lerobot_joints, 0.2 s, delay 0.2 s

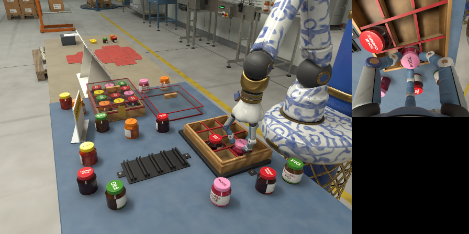R joints 14 14 28 128 -12 40 -112, 396 66 76, 1 -2 -100, -70 71 -2, 41, tips 0 -29 147, 25 15 147, -23 14 146. Torso joints 515. Base. Camera 882 579 545, -38 -78 -49, -90 43 2
{"j1.pos": 13.9, "j2.pos": 14.3, "j3.pos": 28.4, "j4.pos": 128.2, "j5.pos": -12.3, "j6.pos": 39.6, "j7.pos": -111.5, "grip.pos": 29, "thumb_x.pos": 0.0, "thumb_y.pos": -28.9, "thumb_z.pos": 146.8, "index_x.pos": 25.1, "index_y.pos": 14.9, "index_z.pos": 147.0, "middle_x.pos": -23.5, "middle_y.pos": 13.7, "middle_z.pos": 146.4, "t1.pos": 514.9, "forward.pos": 0.0, "left.pos": 0.0, "turn_left.pos": 0.0}

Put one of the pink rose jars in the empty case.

{"j1.pos": 8.2, "j2.pos": 12.9, "j3.pos": 30.4, "j4.pos": 122.2, "j5.pos": -9.8, "j6.pos": 47.0, "j7.pos": -100.3, "grip.pos": 40, "thumb_x.pos": 0.0, "thumb_y.pos": -37.2, "thumb_z.pos": 146.8, "index_x.pos": 32.3, "index_y.pos": 19.2, "index_z.pos": 146.8, "middle_x.pos": -31.6, "middle_y.pos": 17.8, "middle_z.pos": 146.4, "t1.pos": 514.9, "forward.pos": 0.0, "left.pos": -0.2, "turn_left.pos": 0.0}
